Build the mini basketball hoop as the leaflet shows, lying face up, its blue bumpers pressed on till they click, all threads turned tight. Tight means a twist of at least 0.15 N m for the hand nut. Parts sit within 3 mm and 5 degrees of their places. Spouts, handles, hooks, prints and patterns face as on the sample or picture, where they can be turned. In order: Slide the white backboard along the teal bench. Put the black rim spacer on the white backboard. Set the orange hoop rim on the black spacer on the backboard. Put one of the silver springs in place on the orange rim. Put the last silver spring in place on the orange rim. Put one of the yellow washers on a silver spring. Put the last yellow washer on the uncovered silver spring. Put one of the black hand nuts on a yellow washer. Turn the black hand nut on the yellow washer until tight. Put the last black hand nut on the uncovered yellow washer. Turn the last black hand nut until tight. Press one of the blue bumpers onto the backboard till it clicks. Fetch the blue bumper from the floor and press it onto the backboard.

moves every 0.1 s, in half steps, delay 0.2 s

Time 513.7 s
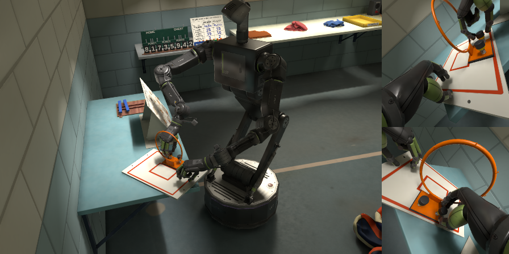C530 R457735600490599498450493414029t515525624i524569625m506569625r490540566l478539559e448660689 L478744554460591504591541491030t514476624i524431625m506430625r490460566l478461559e579698590

R500496498500478500500t500505500i500495500m500495500
R502498500496536497500t500504500i499500500e508520491 Lt500513501
R500498500492584497500t500504500i500501500m500501500
R500498498489608496500t500504500m500501500e532546457
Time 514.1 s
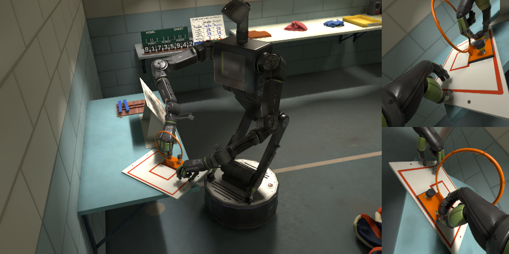C530 R457734600490599497473495404020t515530624i524565626m506565626r490540566l478539559e446656691 L478744554460591504591540491030t514476624i524431625m506430625r490460566l478461559e579698590

R502498498488612498500t501503499i500496499m500497499 Lt500512501
R502498498490612498500t502509497i499493498m500494498r500500498l501500499
R502498498491612496500t503515495i499490498m500491497r500500497l501500497e566538424 Lt500512502
R500498498490612498500t503517494
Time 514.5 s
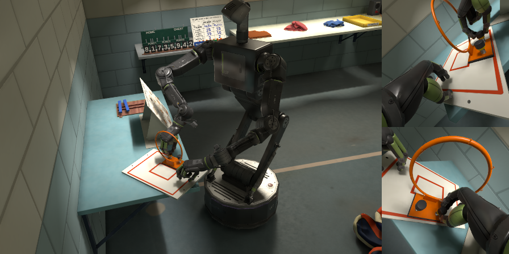C530 R457734600491600497409490459018t514531624i524564625m506563625r490540566l478539559e456667680 L478744554460591504591540491030t515476624i524431625m506430625r490460566l478461559e579698590

R499496496490606498500t502512496i499494498m500496498 Lt500512502
R498496498494570499500t501504499i499499499m500499500r500500501l500500501
R500496500498524500500t501498500i500502499m500502500r500500502
R500496502502466502500t501496500i500504500m500504500l500500502e472486519
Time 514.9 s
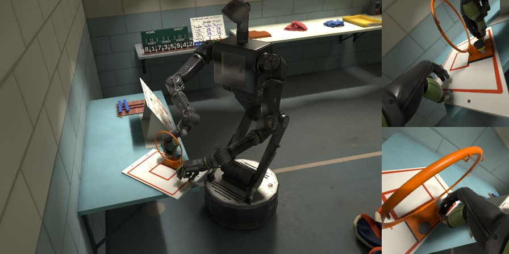C530 R458735600491600497404492527016t512532624i524564625m506562624r490540563l479539557e469673667 L478744554460591504591541491029t515475624i524431625m506430625r490460566l478461559e579698590

R501496504508418503500t501495500i500504500m500505500
R501498504509394504500
R499500504509390504500t501497500i500501500e433468567
R500500502509390504500m500501500l500500501
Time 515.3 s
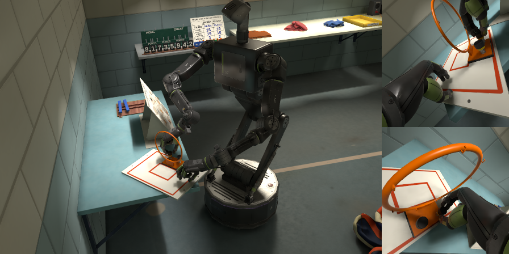C530 R458734600490599497403490480026t513527624i524568625m506567625r490540565l479539558e460669676 L478744554460591504591541491029t515475624i524431625m506430625r490460566l478461559e579698590

R500498502512390502500m500501500r500500501e448456564
R500498502512390502500t501499500
R498498500508398501500t501504500i499496500m500496500e471452536
R498498500504432501500m500501500
